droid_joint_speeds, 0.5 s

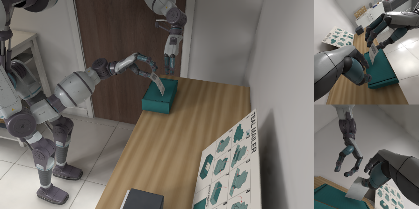R joints 29 6 -51 111 -80 -53 74, 646 123 971, 91 -1 -41, 41 -1 91, 27, tips 21 34 154, 30 82 155, 6 81 154. L joints 121 50 -121 93 -49 42 117, 715 212 948, 0 0 -100, -17 99 0, 24, tips 21 -36 153, 30 -80 154, 6 -80 154. Torso joints 497. Base. Camera 938 -922 1593, -19 77 -60, 97 25 2

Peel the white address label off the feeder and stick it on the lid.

[0.01, -0.01, 0.00, -0.07, -0.04, 0.01, 0.06, 0.80, 0.002, 0.003, -0.002, 0.000, -0.002, 0.000, 0.000, 0.000, 0.000, -0.04, -0.06, 0.02, -0.06, 0.01, -0.02, 0.00, 0.79, 0.000, 0.000, 0.000, 0.000, 0.000, 0.000, 0.000, 0.000, 0.000, 0.000, 0.000, 0.000, 0.000]
